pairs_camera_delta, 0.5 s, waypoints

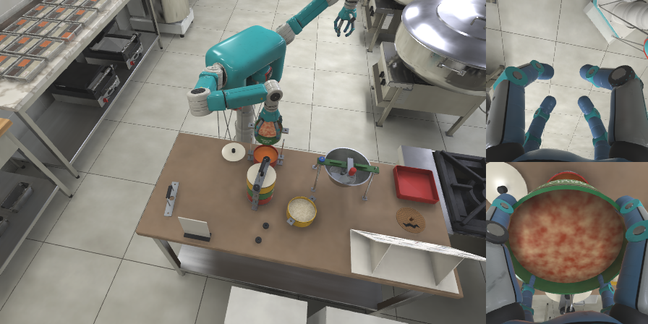R 118 -156 1268, 0 58 81, 56 67 -48, 124, tips 0 -70 123, 68 0 123, 0 67 123, -68 0 123. L 509 -666 1413, 0 58 81, -71 57 -41, 42, tips 0 28 123, 28 0 123, 0 -28 123, -28 0 123. Base. Camera 1201, 0 -59 -81

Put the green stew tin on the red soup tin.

R: position x=+2 y=+53 z=+79 rotation rx=-0.5 ry=-0.3 rz=-0.4 grip=-15 thumb thumb_x=+0 thumb_y=+15 thumb_z=+4 index index_x=-40 index_y=+4 index_z=+2 middle middle_x=+0 middle_y=-38 middle_z=+1 ring ring_x=+37 ring_y=+4 ring_z=+3 | L: position x=+0 y=+0 z=+0 thumb thumb_x=+0 thumb_y=+0 thumb_z=+0 index index_x=-1 index_y=+0 index_z=+0 middle middle_x=+0 middle_y=+1 middle_z=+0 ring ring_x=+1 ring_y=+0 ring_z=+0 | base forward=+0 left=+0 turn_left=+0.0
